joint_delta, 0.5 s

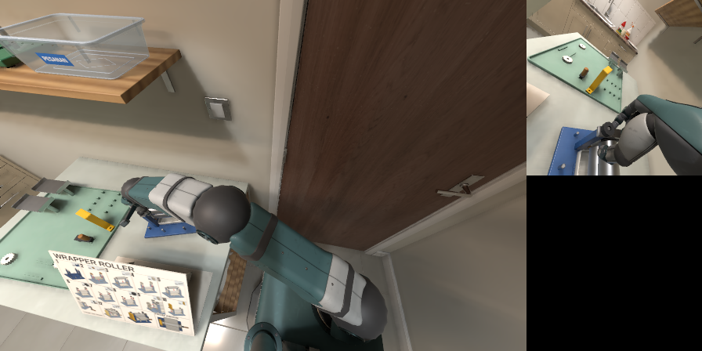R joints -77 53 67 23 0, 210 717 163, 0 0 -100, 22 97 0, 21, tips 16 22 125, 15 73 126, 6 43 74. Torso joints 660. Base. Camera 12 190 803, 59 13 -80, 21 -98 0

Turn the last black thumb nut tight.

R499448598453499498t500500500i500496499m500500500 B500500500
